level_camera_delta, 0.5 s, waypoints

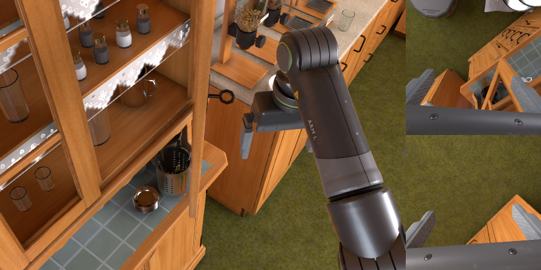R 822 1102 883, 0 100 0, -99 0 -16, 110. L 163 567 450, 0 100 0, -99 0 -16, 110. Camera 2092, 4 77 64, 100 -5 0

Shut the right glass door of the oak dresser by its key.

R500530500500500500500 L500531499500500500500
